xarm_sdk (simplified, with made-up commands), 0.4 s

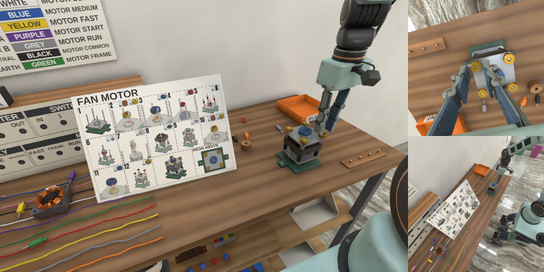R 376 -224 147, 0 0 -100, -4 100 0, 26. Base. Camera 16 244 489, 77 -24 -59, -33 -94 -6
arm.set_servo_cartesian([376.2, -224.3, 146.9, -180.0, 0.0, -177.8])
arm.set_gripper_position(159)
base.move(0.0, 0.0, 0.0)

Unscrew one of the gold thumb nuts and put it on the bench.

arm.set_servo_cartesian([376.3, -224.5, 147.1, -180.0, 0.0, -233.2])
arm.set_gripper_position(155)
